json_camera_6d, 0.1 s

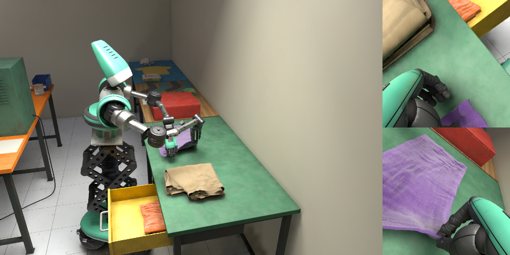R 12 85 2001, -2 90 43, -13 -43 89, 0, tips 15 38 125, 21 50 126, 8 51 126, -12 47 121, -27 49 110. L -155 164 1956, -12 68 73, -27 -73 63, 43, tips 14 -18 124, 21 -75 126, 4 -76 126, -13 -75 121, -28 -78 109. Base. Camera 1841, 1 -90 -43
{"right": {"position": [0.012, 0.085, 2.001], "rotation": [-0.991, 0.037, -0.131, -0.134, -0.434, 0.891], "gripper": 0.000, "thumb": [0.015, 0.038, 0.125], "index": [0.021, 0.050, 0.126], "middle": [0.008, 0.051, 0.126], "ring": [-0.012, 0.047, 0.121], "little": [-0.027, 0.049, 0.110]}, "left": {"position": [-0.155, 0.164, 1.956], "rotation": [-0.957, 0.116, -0.268, -0.265, -0.727, 0.633], "gripper": 0.043, "thumb": [0.014, -0.018, 0.124], "index": [0.021, -0.075, 0.126], "middle": [0.004, -0.076, 0.126], "ring": [-0.013, -0.075, 0.121], "little": [-0.028, -0.078, 0.109]}, "base": [0.000, 0.000, 0.000]}

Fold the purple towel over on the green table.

{"right": {"position": [0.012, 0.085, 2.001], "rotation": [-0.991, 0.037, -0.132, -0.134, -0.433, 0.891], "gripper": 0.000, "thumb": [0.020, 0.078, 0.104], "index": [0.019, 0.028, 0.115], "middle": [0.005, 0.038, 0.120], "ring": [-0.012, 0.047, 0.121], "little": [-0.027, 0.050, 0.110]}, "left": {"position": [-0.154, 0.171, 1.962], "rotation": [-0.956, 0.116, -0.268, -0.266, -0.726, 0.634], "gripper": 0.043, "thumb": [0.015, -0.018, 0.124], "index": [0.021, -0.075, 0.126], "middle": [0.004, -0.076, 0.126], "ring": [-0.013, -0.075, 0.121], "little": [-0.027, -0.078, 0.109]}, "base": [0.000, 0.000, 0.000]}
